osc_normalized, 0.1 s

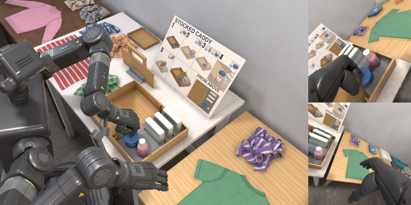R 358 -403 1077, 0 0 -100, 100 0 0, 96, tips 15 -12 123, 21 106 124, 4 106 125, -13 107 122, -28 104 102. L 392 -136 935, 1 -1 -100, -100 9 -1, 0, tips 21 -44 80, 18 -46 123, 6 -43 74, -10 -41 66, -22 -39 60. Base. Camera 281 -717 1805, 22 62 -76, 94 -33 1

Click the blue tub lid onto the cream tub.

[0.000, 0.000, 0.000, 0.000, 0.000, 0.000, -1.00, 0.000, 0.000, 0.000, 0.000, 0.000, 0.000, 0.000, 0.000, 0.000, 0.000, 0.000, 0.000, 0.000, 0.000, 0.000, -0.001, 0.000, -0.007, 0.000, 0.000, 0.000, 1.00, 0.000, 0.000, 0.000, 0.000, 0.008, -0.002, 0.000, 0.000, 0.000, 0.000, 0.000, 0.000, 0.000, 0.000, 0.000, 0.000, 0.000, 0.000]
